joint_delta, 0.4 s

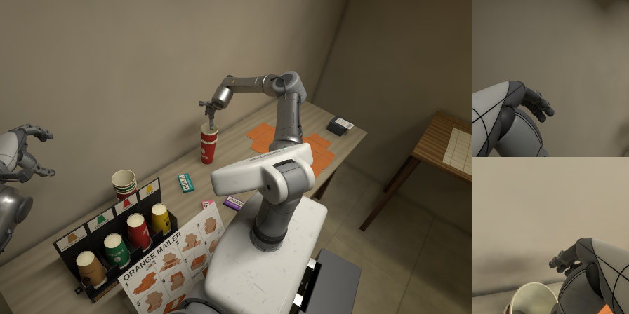R joints 79 90 -108 71 -98 36 -116, 611 -686 290, 7 6 -100, 62 -79 0, 104, tips 9 -10 133, 25 111 135, 6 112 136, -11 113 132. L joints 63 60 -30 122 80 -50 45, 618 71 627, 8 -62 -78, -73 50 -47, 77, tips 11 -4 134, 25 -97 135, 7 -97 135, -11 -44 71. Torso joints 883. Base. Camera 17 325 1164, 28 -67 -69, -87 -48 12

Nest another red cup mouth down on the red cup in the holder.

R505483465491503474517500t500500501i500502500m500500500r500500500 L500500500500499500500501t500500500i500500500m500500500r500500500 B500500500
